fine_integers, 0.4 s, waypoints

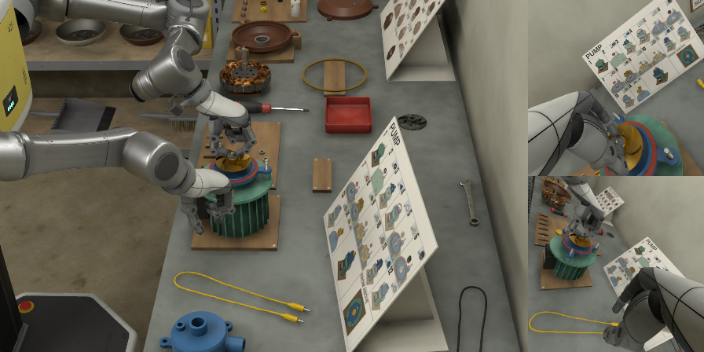R 576 -327 225, 0 0 -100, 72 70 0, 13, tips 15 30 134, 16 71 135, 7 47 81, -11 43 72. L 592 -49 184, -1 -2 -100, -100 -10 1, 5, tips 17 -36 122, 19 -67 123, 7 -47 79, -11 -43 71. Base. Camera 798 -1569 1246, -7 80 -59, 100 6 -4
57641,-32714,22526,12182,28941,35,1330,1510,2963,13427,1612,7150,13509,679,4677,8070,-1104,4323,7153,59196,-4920,18437,23132,-20991,87,465,1727,-3591,12204,1861,-6654,12346,710,-4699,7930,-1056,-4333,7102,0,0,0

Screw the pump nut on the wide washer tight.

57637,-32625,22550,12179,28940,35,1288,1543,3009,13438,1587,7164,13507,693,4680,7999,-1102,4323,7162,59218,-4860,18543,24349,-19874,-19,365,1752,-3626,12178,1858,-6553,12427,712,-4694,8000,-1055,-4327,7196,11,1,-4
